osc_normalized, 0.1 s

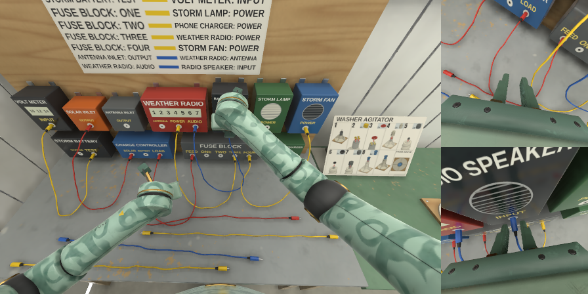R 593 -31 1055, 60 -2 -80, -2 -100 1, 23. L 406 192 935, 54 21 -81, 36 -93 0, 23. Base. Head 0 47. Camera 115 0 1476, 68 0 -74, 0 -100 0

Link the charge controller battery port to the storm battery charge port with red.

[-0.065, 0.000, 0.046, 0.000, 0.007, -0.006, 0.57, -0.014, 0.037, -0.010, -0.001, 0.001, 0.067, 0.57, 0.000, 0.000, 0.000, 0.000, 0.000]
